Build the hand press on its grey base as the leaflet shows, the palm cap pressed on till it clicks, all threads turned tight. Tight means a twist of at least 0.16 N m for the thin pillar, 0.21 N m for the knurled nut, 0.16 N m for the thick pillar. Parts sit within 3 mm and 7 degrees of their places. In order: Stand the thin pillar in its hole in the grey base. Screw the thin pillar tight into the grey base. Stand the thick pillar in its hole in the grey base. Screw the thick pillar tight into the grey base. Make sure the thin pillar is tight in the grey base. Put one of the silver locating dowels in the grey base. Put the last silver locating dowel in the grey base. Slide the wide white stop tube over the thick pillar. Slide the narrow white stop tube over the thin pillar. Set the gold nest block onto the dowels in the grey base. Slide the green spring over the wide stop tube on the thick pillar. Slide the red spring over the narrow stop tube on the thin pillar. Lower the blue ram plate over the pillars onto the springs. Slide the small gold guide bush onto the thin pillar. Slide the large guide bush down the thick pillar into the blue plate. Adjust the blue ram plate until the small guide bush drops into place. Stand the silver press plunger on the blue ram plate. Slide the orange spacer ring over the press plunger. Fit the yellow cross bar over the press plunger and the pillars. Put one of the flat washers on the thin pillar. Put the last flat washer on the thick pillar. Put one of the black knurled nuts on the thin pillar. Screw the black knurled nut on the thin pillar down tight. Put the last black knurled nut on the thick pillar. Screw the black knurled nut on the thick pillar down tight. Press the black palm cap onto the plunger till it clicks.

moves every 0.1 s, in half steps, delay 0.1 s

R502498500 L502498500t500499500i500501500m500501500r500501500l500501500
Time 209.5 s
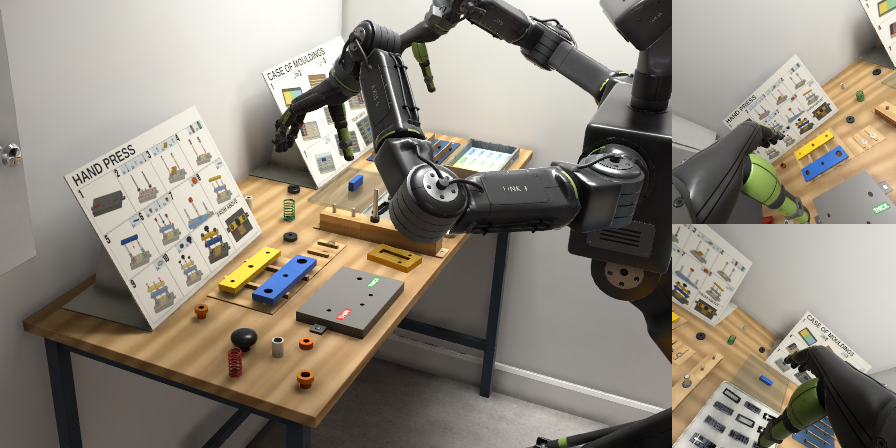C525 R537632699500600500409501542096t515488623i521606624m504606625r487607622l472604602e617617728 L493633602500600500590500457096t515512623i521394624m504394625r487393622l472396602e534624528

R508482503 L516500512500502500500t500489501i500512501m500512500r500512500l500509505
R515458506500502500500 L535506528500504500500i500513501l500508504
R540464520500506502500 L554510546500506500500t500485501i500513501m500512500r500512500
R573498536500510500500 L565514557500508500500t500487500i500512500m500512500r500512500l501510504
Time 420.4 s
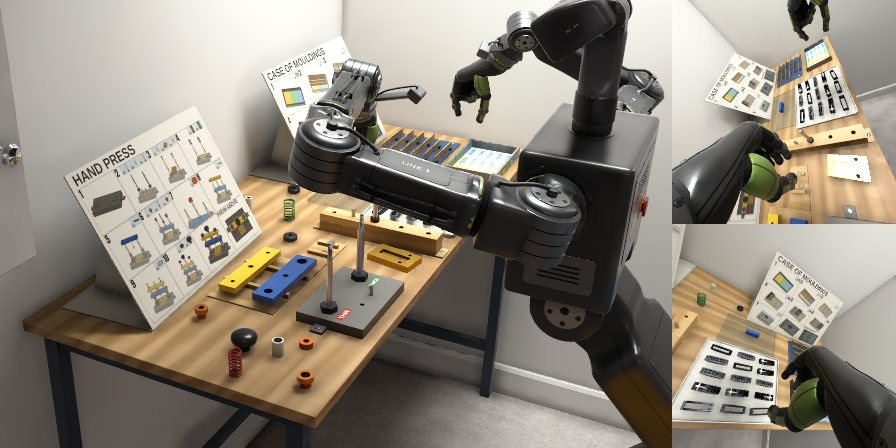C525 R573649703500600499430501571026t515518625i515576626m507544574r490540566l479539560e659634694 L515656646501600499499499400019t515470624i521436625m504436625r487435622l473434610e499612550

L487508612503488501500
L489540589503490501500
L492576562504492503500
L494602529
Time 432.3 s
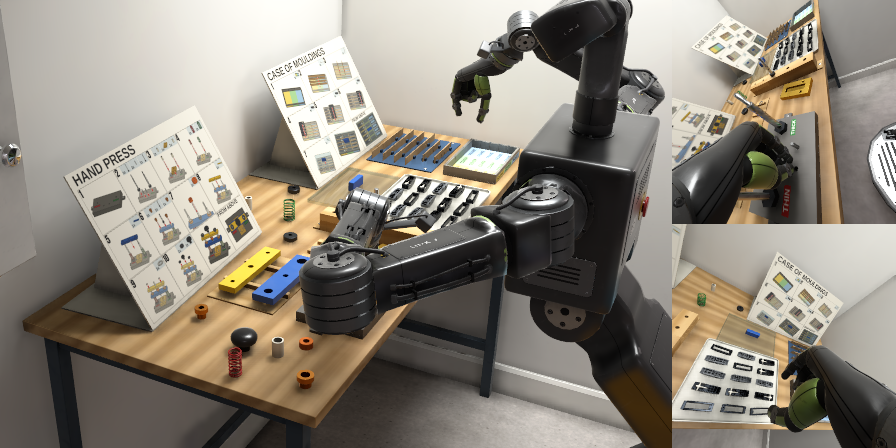C525 R573649703500600499430501571026t515518625i515576626m507544574r490540566l479539560e659634694 L516693588500600499508499400000t516457624i521443626m504454625r487453622l472451610e503638489

hold
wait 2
L501496497
L501494497
L503494496
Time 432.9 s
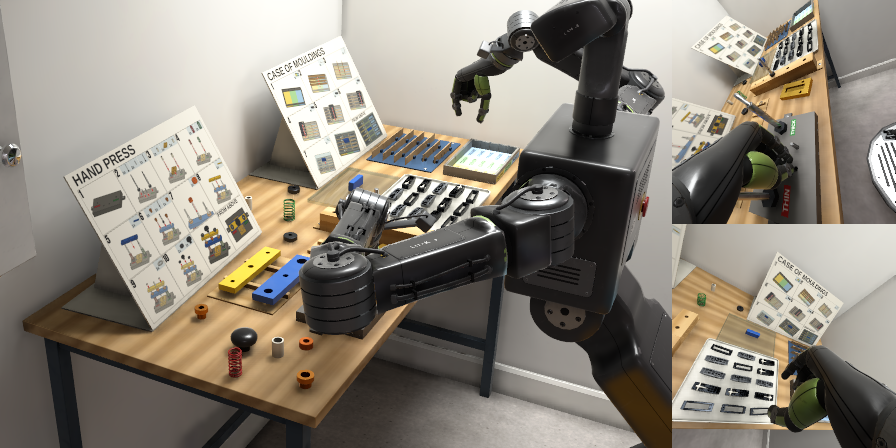C525 R573649703500600499430501571026t515518625i515576626m507544574r490540566l479539560e659634694 L516693588500600499508499400000t516457624i521443626m504454625r487453622l472451610e503638489

L506498495
hold
L501502497
L499504498
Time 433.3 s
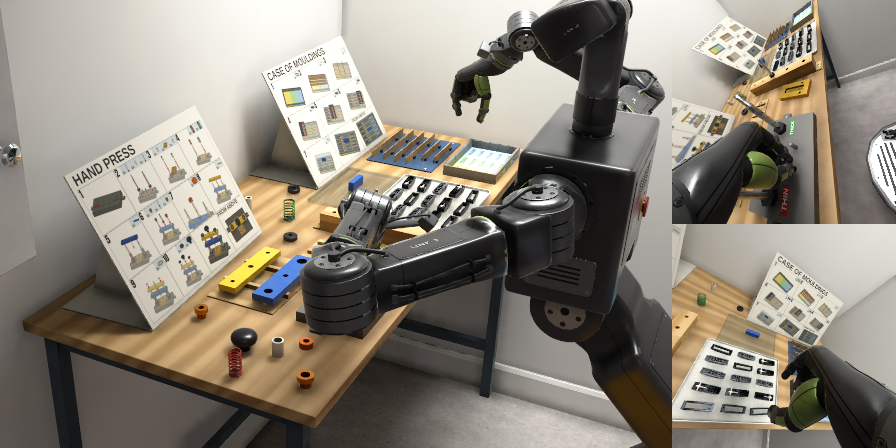C525 R573649703500600499430501571026t515518625i515576626m507544574r490540566l479539560e659634694 L517693587500600499508499400000t516457624i521443626m504454625r487453622l472451610e503638489

L499504498
L501502497
L499498498
L499498498
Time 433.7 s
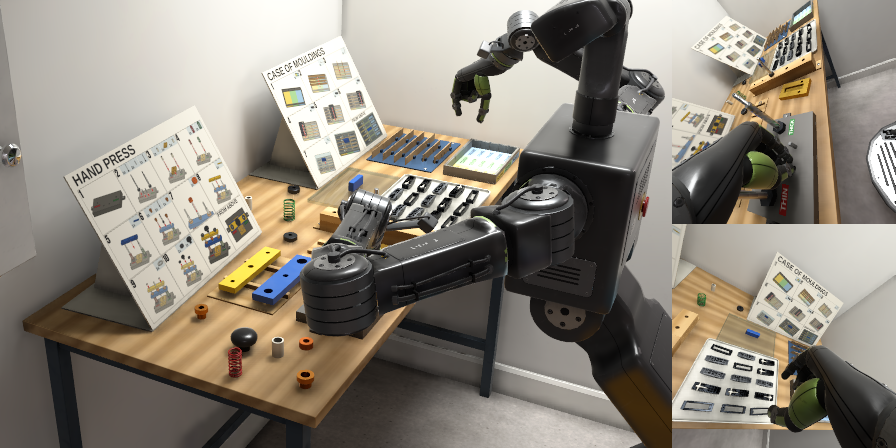C525 R573649703500600499430501571026t515518625i515576626m507544574r490540566l479539560e659634694 L517693587500600499508499400000t516457624i521443626m504454625r487453622l472451610e503638489

hold
hold
hold
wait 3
L501494497
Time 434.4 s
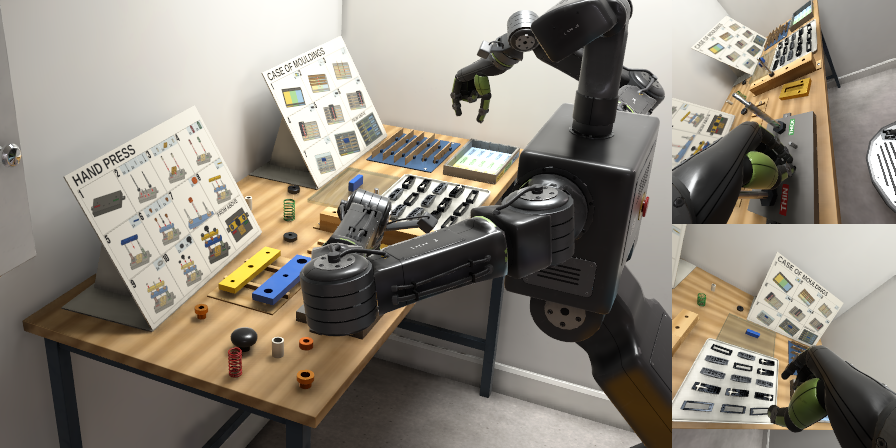C525 R573649703500600499430501571026t515518625i515576626m507544574r490540566l479539560e659634694 L517693587500600499508499400000t516457624i521443626m504454625r487453622l472451610e503638489

L499494498
L497496499
L496498500
L497500499
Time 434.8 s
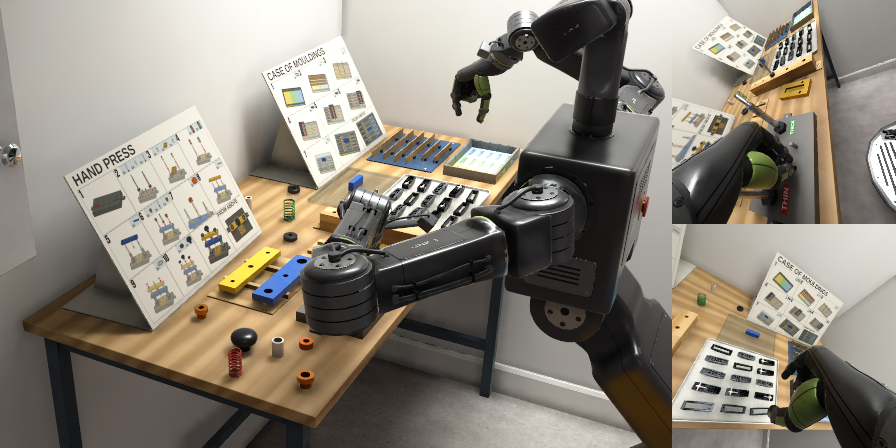C525 R573649703500600499430501571026t515518625i515576626m507544574r490540566l479539560e659634694 L517693587500600499508499400000t516457624i521443626m504454625r487453622l472451610e503638489

L499502498
L501504497
L499504498
hold
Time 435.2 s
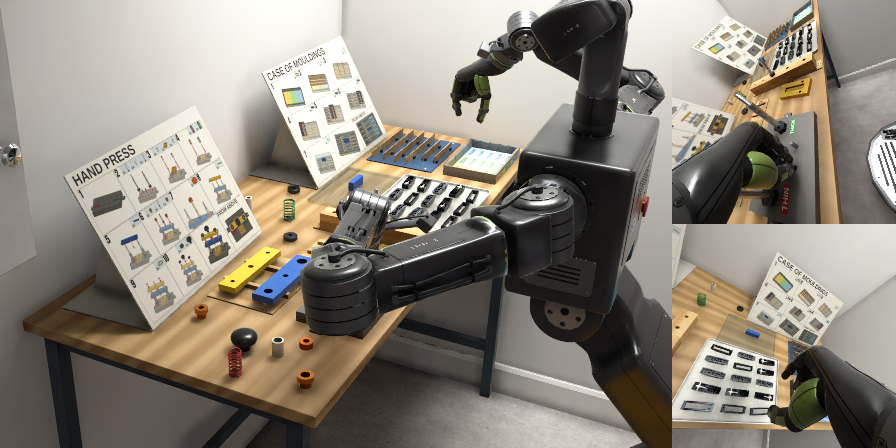C525 R573649703500600499430501571026t515518625i515576626m507544574r490540566l479539560e659634694 L516693587500600499508499400000t516457624i521443626m504454625r487453622l472451610e503638489

L501498497
hold
hold
hold
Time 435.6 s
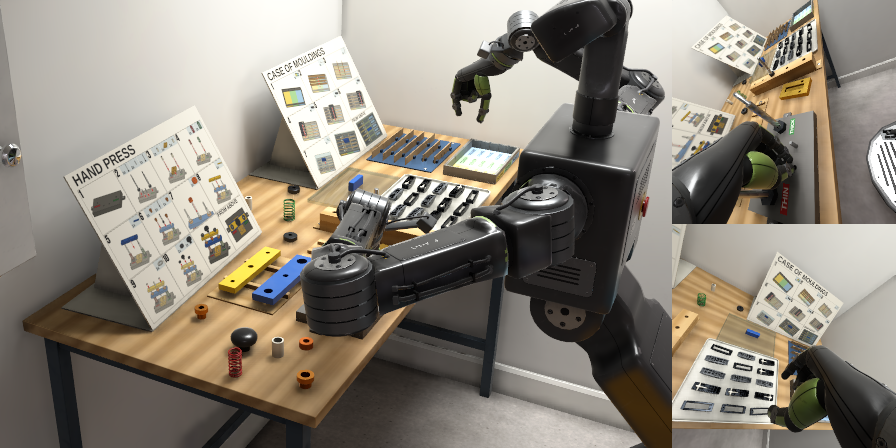C525 R573649703500600499430501571026t515518625i515576626m507544574r490540566l479539560e659634694 L516693587500600499508499400000t516457624i521443626m504454625r487453622l472451610e503638489

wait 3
L500496500
L500494500
L501494502
L502498504
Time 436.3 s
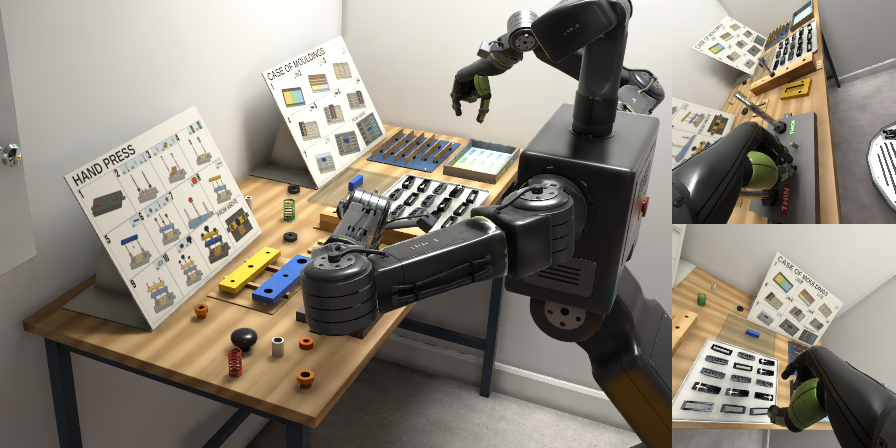C525 R573649703500600499430501571026t515518625i515576626m507544574r490540566l479539560e659634694 L516693587500600499508499400000t516457624i521443626m504454625r487453622l472451610e503638489

L502500504
L500502500
L499502498
L499504498
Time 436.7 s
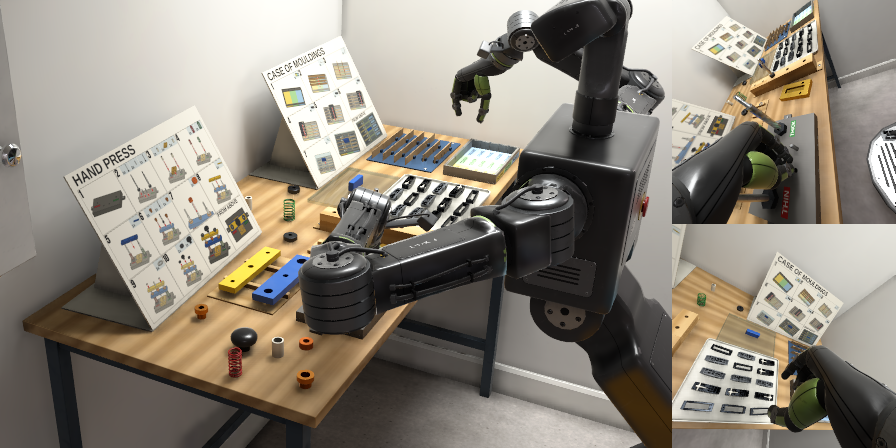C525 R573649703500600499430501571026t515518625i515576626m507544574r490540566l479539560e659634694 L517693588500600499508499400000t516457624i521443626m504454625r487453622l472451610e503639490

hold
L501504497
L499498498
hold
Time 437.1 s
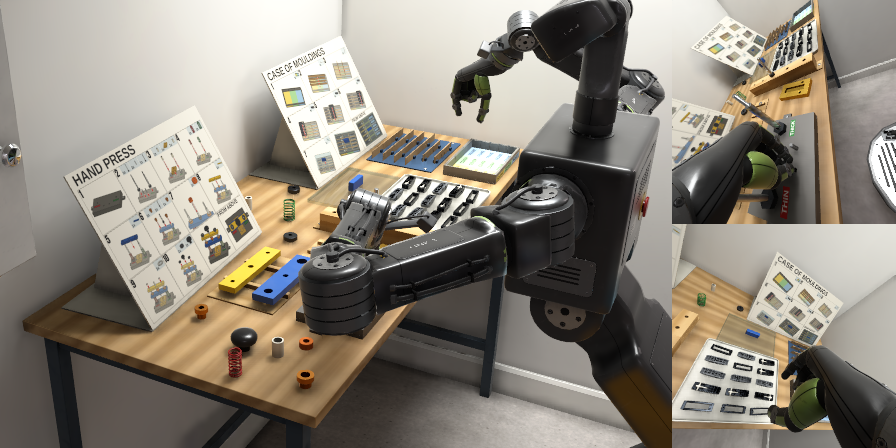C525 R573649703500600499430501571026t515518625i515576626m507544574r490540566l479539560e659634694 L517694588500600499508499400000t517457624i521443626m504454624r487453622l472451610e503639490

L499498498
hold
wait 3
L502494499
L499492498
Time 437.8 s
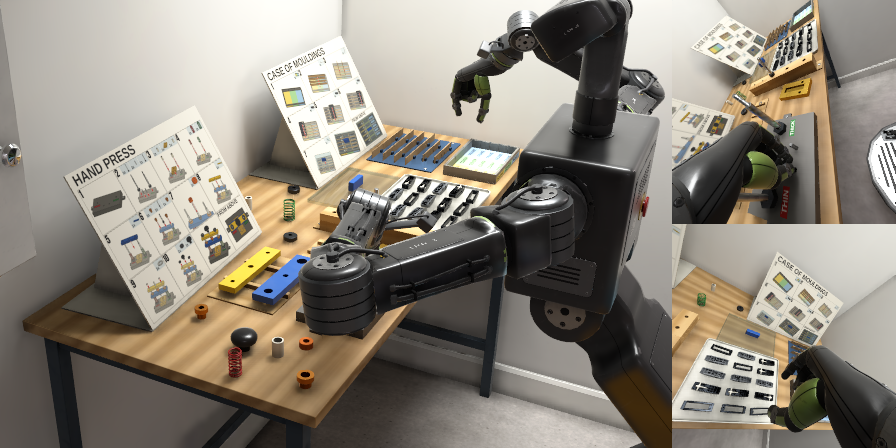C525 R573649703500600499430501571026t515518625i515576626m507544574r490540566l479539560e659634694 L517694588500600499508499400000t517457624i521443626m504454624r487453622l472451610e503639490

L496494495
L493500494
L496502495
hold
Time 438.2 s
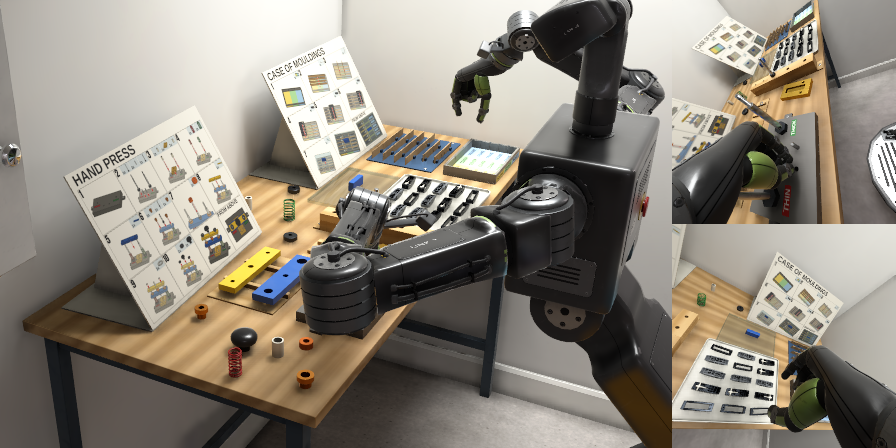C525 R573649703500600499430501571026t515518625i515576626m507544574r490540566l479539560e659634694 L516693587500600499508499400000t517457624i521443626m504454624r487453622l472451610e503638489

L499502498
L500504500
hold
L501504497
